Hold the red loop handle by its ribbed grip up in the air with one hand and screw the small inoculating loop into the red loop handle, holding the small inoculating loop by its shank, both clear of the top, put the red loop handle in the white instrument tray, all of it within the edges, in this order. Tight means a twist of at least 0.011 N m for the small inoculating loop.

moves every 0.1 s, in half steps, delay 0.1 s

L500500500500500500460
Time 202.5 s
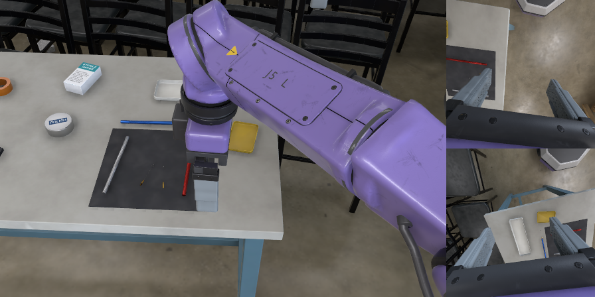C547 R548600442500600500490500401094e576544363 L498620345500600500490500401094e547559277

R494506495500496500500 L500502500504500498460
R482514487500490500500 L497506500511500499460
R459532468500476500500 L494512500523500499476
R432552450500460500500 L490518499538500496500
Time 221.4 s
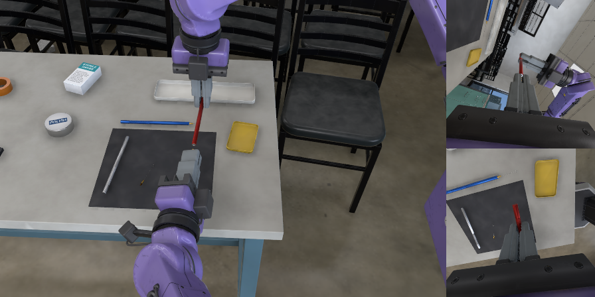C547 R493638407500600500599500489006e574563420 L490637373511500599476403503002e520603250

L500498508
L500500506
L502500507
L502500507
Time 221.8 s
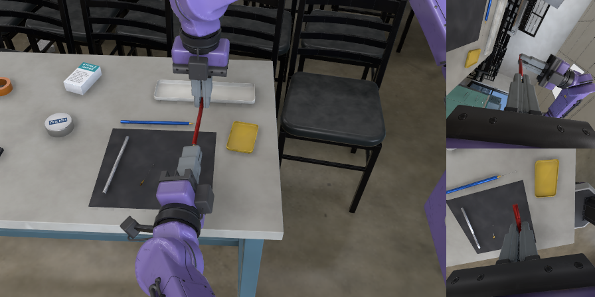C547 R493638407500600500599500489006e574563420 L490637375511500599476403503002e520603252

L502500507
L500500506
hold
hold
hold
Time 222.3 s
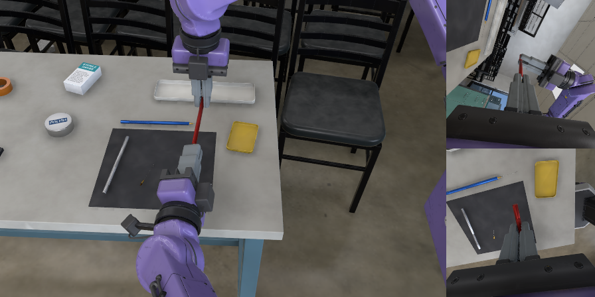C547 R493638407500600500599500489006e574563420 L490637376511500599476403503002e520603253

L500498503504500549500
L501498501508500599500
L501500501512500640500
L501500501514500652500
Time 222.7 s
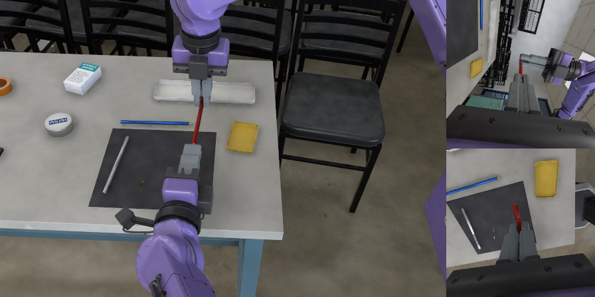C547 R493638407500600500599500489006e574563420 L490637376511501599507400500002e519604253

L500500503514500655500
L500500503514500658500
Re501500501 L500500503514500658500e501540487
L500500503514502658500
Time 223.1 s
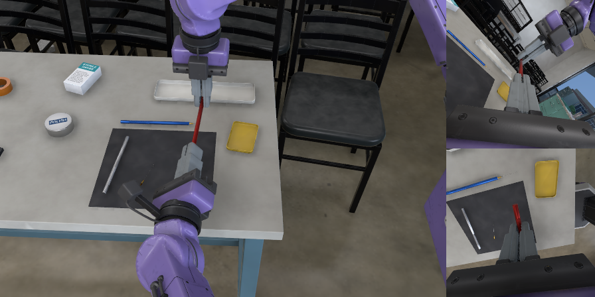C547 R493638407500600500599500489006e574563420 L490637376510501599581442492002e519608250

L500500503514502658500
L500500503514502658500
L500500503514500658500
L500498503514500658500
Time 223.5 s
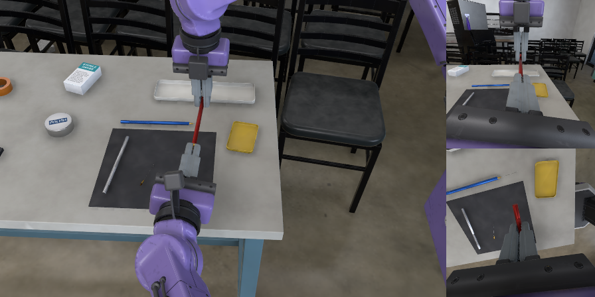C547 R493638407500600500599500489006e574563420 L490638376511501599596528489002e519614249

L501498501514500658500
L501498501514500658500
L501498501514500658500
L500500503514502658500e511548497
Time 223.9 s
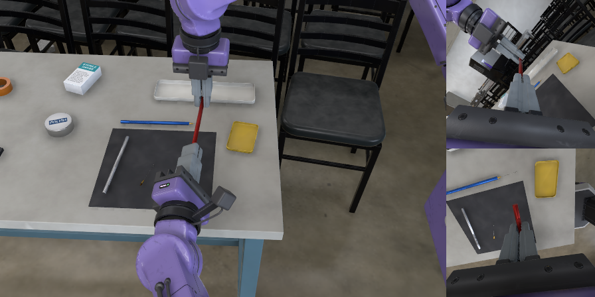C547 R493638407500600500599500489006e574563420 L490637376510500599538592496002e520621247

L500500503513502659500
L500500503513500659500
L501498501514500658500
L501498501514500658500
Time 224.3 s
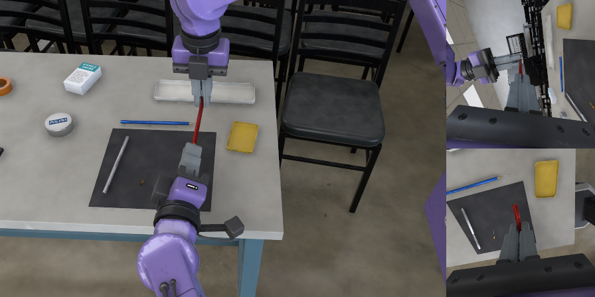C547 R493638407500600500599500489006e574563420 L490637376510501599442581506002e522630247

L501498501514500658500
L501500501514500658500
L501500501514500658500
L501500501514500658500e521552516
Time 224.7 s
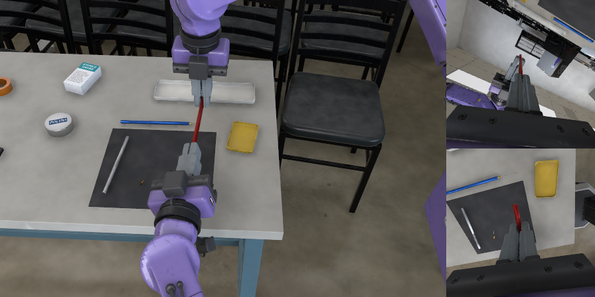C547 R493638407500600500599500489006e574563420 L490637376510500599402517510002e524635247

L501500501514500658500
L501500501514500658500
L501502501514500658500
L501502501513500651500
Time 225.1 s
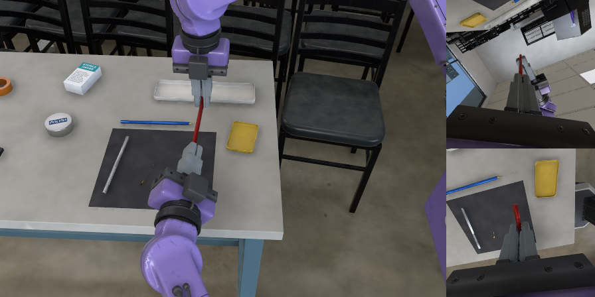C547 R493638407500600500599500489006e574563420 L490637376511500599426433508002e527643249

L501502501509500610500e519534517
L500500500
L500500497
L500500494502500507500
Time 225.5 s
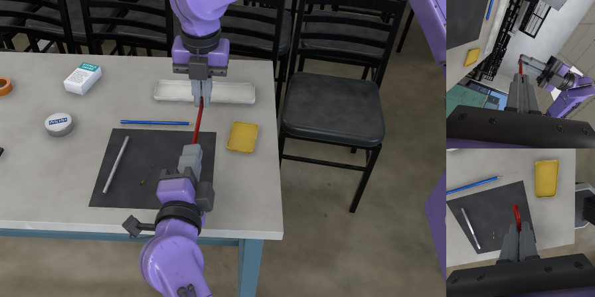C547 R493638407500600500599500489006e574563420 L490637376510501599474403503002e530648252

hold
hold
hold
L500500500
L500500500500500500511
